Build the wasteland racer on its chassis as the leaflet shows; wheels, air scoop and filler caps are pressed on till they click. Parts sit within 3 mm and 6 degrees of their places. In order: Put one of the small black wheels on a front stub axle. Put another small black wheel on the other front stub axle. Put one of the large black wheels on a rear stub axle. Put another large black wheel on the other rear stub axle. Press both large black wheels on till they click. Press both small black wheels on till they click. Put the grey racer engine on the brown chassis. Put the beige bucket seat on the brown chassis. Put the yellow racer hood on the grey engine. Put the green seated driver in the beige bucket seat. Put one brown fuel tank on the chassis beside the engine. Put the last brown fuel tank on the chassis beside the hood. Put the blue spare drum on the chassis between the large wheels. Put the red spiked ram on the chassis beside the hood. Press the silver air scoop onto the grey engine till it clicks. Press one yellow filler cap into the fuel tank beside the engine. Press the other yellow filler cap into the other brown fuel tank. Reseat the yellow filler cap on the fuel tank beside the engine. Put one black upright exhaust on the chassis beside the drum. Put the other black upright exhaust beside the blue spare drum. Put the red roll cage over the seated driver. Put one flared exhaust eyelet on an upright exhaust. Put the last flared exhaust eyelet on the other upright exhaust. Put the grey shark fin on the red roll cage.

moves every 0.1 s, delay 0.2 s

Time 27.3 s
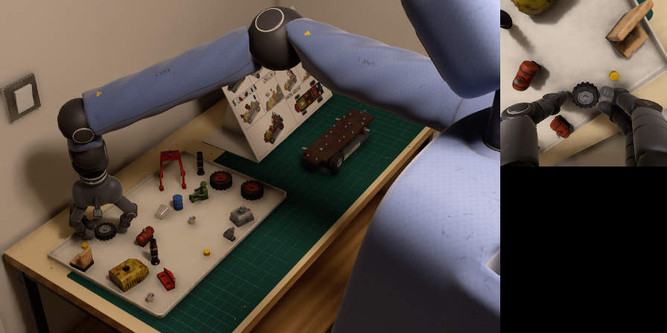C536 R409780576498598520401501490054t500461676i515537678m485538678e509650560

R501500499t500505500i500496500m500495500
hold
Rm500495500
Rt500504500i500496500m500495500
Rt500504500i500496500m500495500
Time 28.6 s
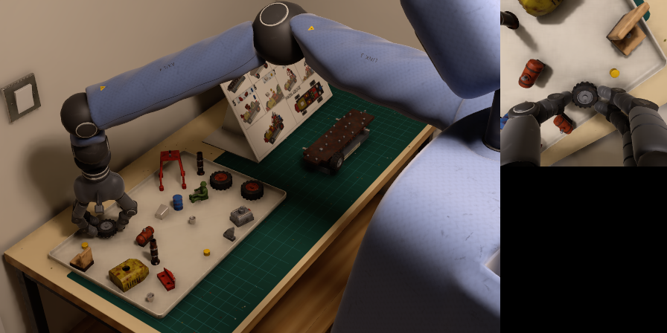C536 R410777576497598519400499491040t500469676i515532678m485531678e512649563

R539480508486508508500e562493546
R540487507485508508500t500520494i500484496m500482496e565504543
R539487507485508508500
R540490507484508509500t500519494i500485496m500483496
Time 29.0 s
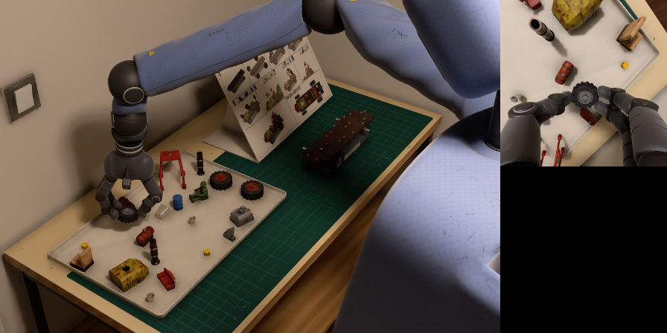C536 R427767579485599501401485505039t500470676i515532678m485530678e541642585

R541491507484508509500t500518494i500486496m500484495
R543492508484508509500t500517495i500487497m500485496
R544493508484508509500e576522522
R545495508484509509500m500486496e577524517
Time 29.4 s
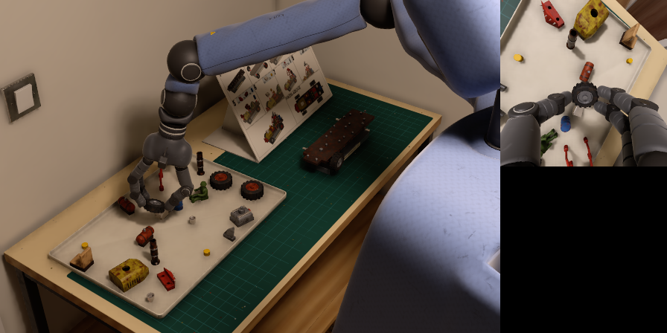C536 R442764582473595485405476519039t500469676i515532678m485530678e565646596

R545495508484509510500t500516495e579525512
R548496508483509510500i500488497e583528506
R550496509482509511500e581529502
R552499509482509511500e583530495
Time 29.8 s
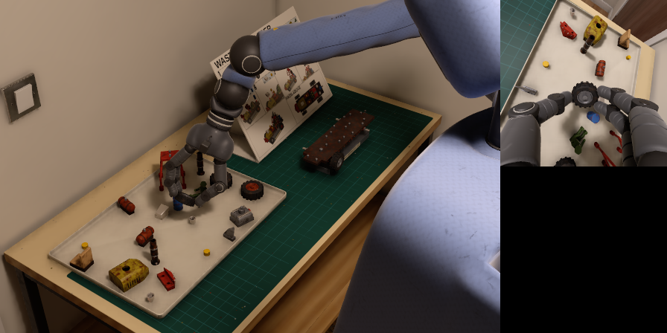C536 R461762585458585470412470537039t500469676i515532678m485530678e598655603

R554499509482510511500e582528490
R556501509481510511500e581528484
R558502510480510512500e579527479
R559503510481511512500e576522475
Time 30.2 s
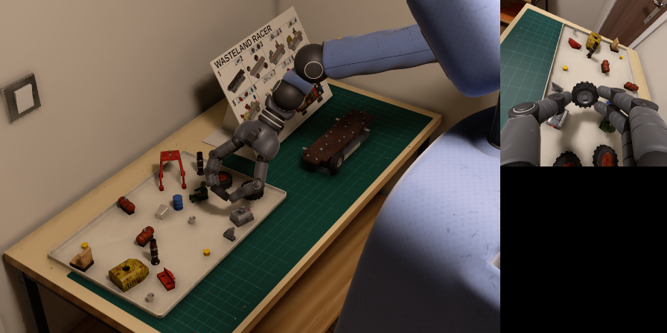C536 R483761588441569458423469556039t500469676i515532678m485530678e633665602

R560505509482511512500
R560506509482510512500
R559508509482509511500
R559512509484508510500
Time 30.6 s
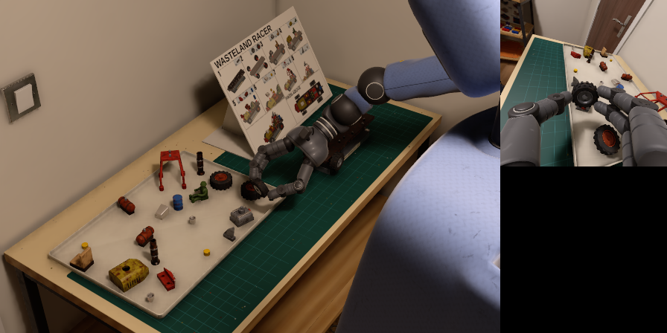C536 R510762593423543454440476576039t500469676i515532678m485530678e671676588

R558515509486508509500e540509475
R553519509489506508500e528507481
R546524507493504505500
R533526504
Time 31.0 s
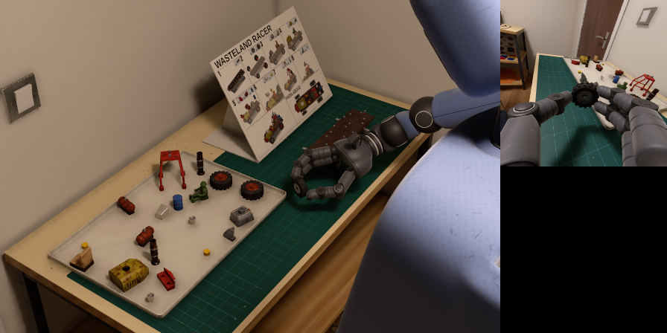C536 R531767596414526456451484586039t500469676i515532678m485530678e685679580

R518523502
R506516500499500501500
R501507499
hold
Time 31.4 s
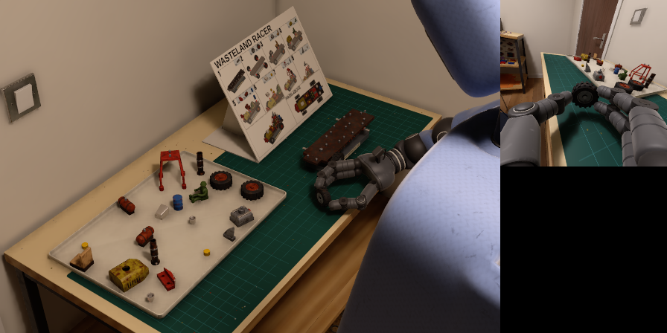C536 R543777598413521457453486587039t500469676i515532678m485530678e690681576

hold
hold
hold
hold
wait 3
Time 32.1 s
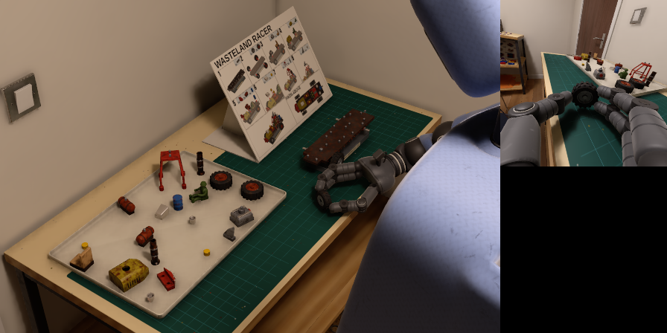C536 R544778598412521456453487588039t500469676i515532678m485530678e689682576

R499498498
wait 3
R501501498
R501503498501501500500
R501503498
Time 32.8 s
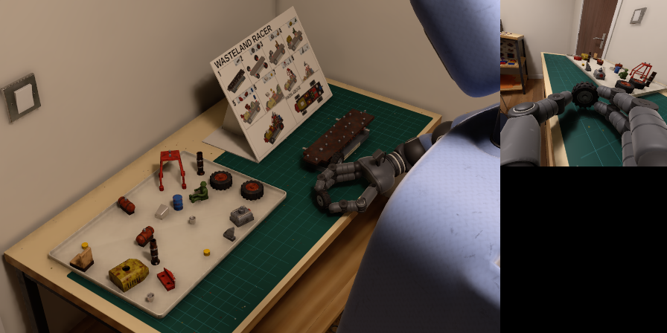C536 R543778598412521456453487587039t500469676i515532678m485530678e689683576

R500502498
R500503499
R499504499
hold
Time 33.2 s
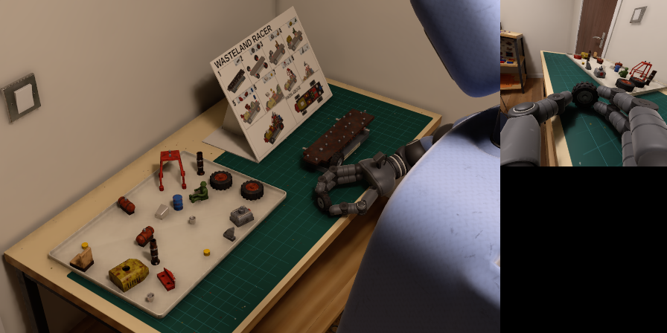C536 R544780598412521457454486588039t500469676i515532678m485530678e689683576

R500500498
hold
hold
Rt500511497i500491498m500490497
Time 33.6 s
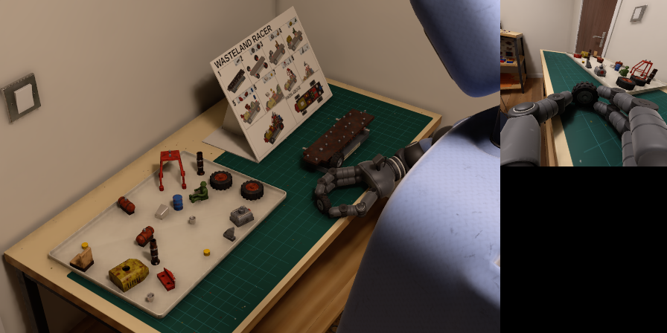C536 R544782598412521457454486588039t500469676i515532678m485530678e689684576

hold
Rt500508498i500493498m500493498
Rt500503499i500498499m500497499
Rt500499500i500501500m500501500
Rt500498500i500502500m500502500
Rt500497500i500503500m500503500
Rt500496500i500504500m500504500
Rt500492500i500508500m500508500
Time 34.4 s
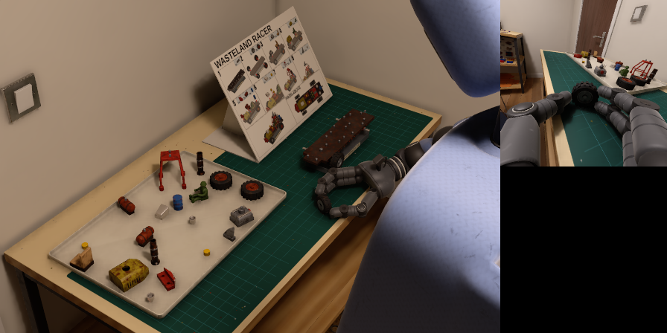C536 R544782598412521457454486588043t500467677i515534678m485532678e689684576

Ri500504500
Rm500504500
hold
hold
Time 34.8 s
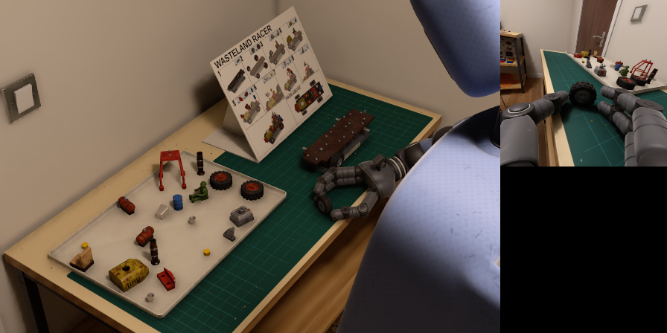C536 R544782598412521457454486588058t500459677i515540678m485539678e689684576

R499498499501501497500
R499497499502501494500
R499495498503502490500
R499495498504503486500
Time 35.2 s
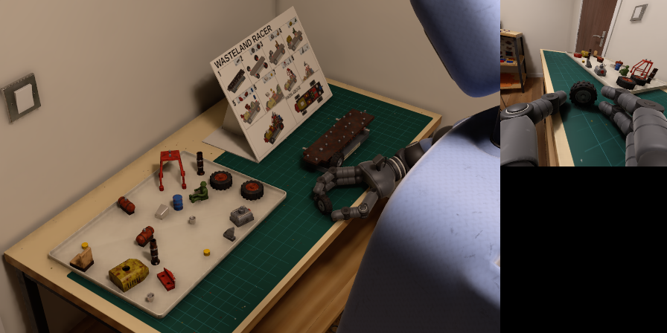C536 R544782598412522458454487588059t500459677i515540678m485540678e689683576

R500495497505503483500
R499495497506503481500
R499494497507503481500
R498494497507503481500
